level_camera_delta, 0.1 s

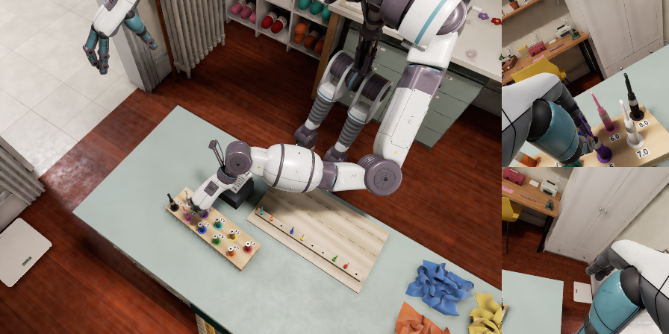R -311 656 692, 0 100 0, -83 1 -56, 119, tips 21 -13 152, 30 130 154, 6 130 155. L -151 1120 467, -16 99 2, 61 9 78, 0, tips 22 -46 152, 24 -72 154, 9 -56 79. Base. Camera 1242, 1 87 49, 100 -1 0

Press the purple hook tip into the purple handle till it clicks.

R499500499t500500500m500500500 L500508500500500499501t503479492i504522491m500500499 B500500500
